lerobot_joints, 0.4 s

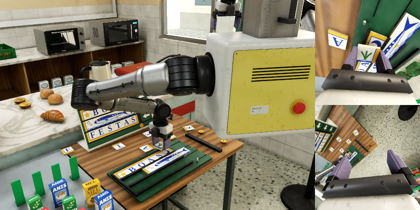R joints 113 23 -80 93 101 -104 72, 507 -60 544, 20 0 -98, 0 -100 0, 94. L joints 61 60 -101 127 56 -71 28, 331 262 60, 0 0 -100, -71 -70 0, 49. Torso joints 424. Base. Camera -724 388 697, 92 -10 -39, -12 -99 -2
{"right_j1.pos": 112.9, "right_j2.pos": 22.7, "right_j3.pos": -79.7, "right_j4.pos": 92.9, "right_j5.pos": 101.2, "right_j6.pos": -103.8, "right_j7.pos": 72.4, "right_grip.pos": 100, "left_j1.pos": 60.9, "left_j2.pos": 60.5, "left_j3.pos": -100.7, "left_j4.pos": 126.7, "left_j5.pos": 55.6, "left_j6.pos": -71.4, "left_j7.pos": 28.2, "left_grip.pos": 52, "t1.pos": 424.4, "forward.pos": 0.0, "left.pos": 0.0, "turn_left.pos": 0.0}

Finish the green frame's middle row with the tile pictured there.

{"right_j1.pos": 112.9, "right_j2.pos": 22.7, "right_j3.pos": -79.7, "right_j4.pos": 92.7, "right_j5.pos": 101.3, "right_j6.pos": -103.9, "right_j7.pos": 72.3, "right_grip.pos": 100, "left_j1.pos": 55.0, "left_j2.pos": 46.4, "left_j3.pos": -92.1, "left_j4.pos": 124.0, "left_j5.pos": 54.3, "left_j6.pos": -81.5, "left_j7.pos": 81.6, "left_grip.pos": 42, "t1.pos": 423.1, "forward.pos": 0.0, "left.pos": -0.1, "turn_left.pos": 0.0}
